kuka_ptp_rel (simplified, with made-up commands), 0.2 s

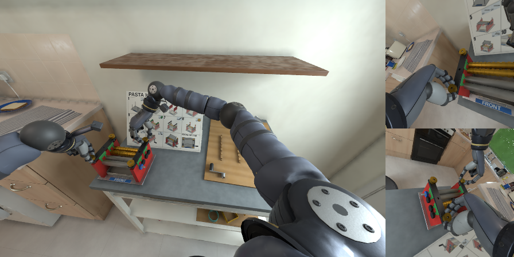R joints 84 30 -76 69 110 -77 -55, 603 -102 141, 0 -1 -100, -1 100 -1, 18, tips 14 29 124, 24 63 125, 6 61 125, -10 40 59, -21 40 53. L joints 89 34 -86 97 56 -78 67, 613 109 141, -1 1 -100, -100 -1 1, 17, tips 15 -30 125, 24 -63 126, 6 -62 125, -10 -41 59, -22 -41 54. Torso joints 682. Base. Head -33 39. Camera 122 -47 545, 65 -43 -63, -55 -84 0

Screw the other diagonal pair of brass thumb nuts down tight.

R: PTP_REL {A1 1.34, A2 5.38, A3 -3.82, A4 11.58, A5 -10.19, A6 11.46, A7 26.81}
R: GRIP(2.5)
R: SET_index({index_x -0.1, index_y -1.1, index_z -0.6})
R: SET_ring({ring_x 0.1, ring_y 1.0, ring_z -1.2})
R: SET_little({little_x -0.6, little_y 0.6, little_z -1.4})
L: PTP_REL {A1 -0.55, A2 3.85, A3 0.41, A4 -1.41, A5 9.37, A6 12.14, A7 -24.48}
L: GRIP(2.3)
L: SET_little({little_x -0.2, little_y -0.6, little_z -1.1})
SET_torso({t1 1.5})
